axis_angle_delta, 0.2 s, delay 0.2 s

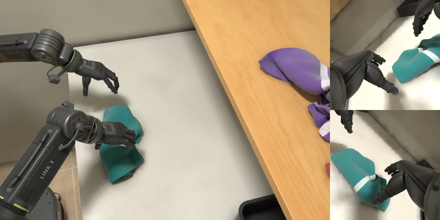R 527 -38 97, -3 7 -100, 99 12 -2, 79, tips 13 -7 104, 18 85 105, 3 85 105, -11 86 102, -24 85 88. L 515 130 120, 8 -8 -99, -99 12 -9, 79, tips 13 6 104, 18 -84 106, 3 -86 106, -11 -86 102, -23 -83 88. Base. Camera 529 -493 851, 17 57 -81, 97 -25 4

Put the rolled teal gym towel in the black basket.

right position: 0.1 -3.4 0.0; rotation: 0.23 0.41 0.88 2.5; gripper: 7.9; thumb: 0.0 0.0 -0.1; index: 0.0 0.0 0.0; middle: 0.0 0.0 0.0; ring: 0.0 0.0 0.0; little: 0.0 0.0 0.0
left position: 1.7 -3.7 -2.2; rotation: -0.01 0.95 -0.30 7.3; thumb: 0.0 0.0 0.0; index: 0.0 -0.1 0.0; middle: 0.0 -0.1 -0.1; ring: 0.0 0.0 0.0; little: 0.0 -0.2 -0.1
base: 0.0 0.0 0.0
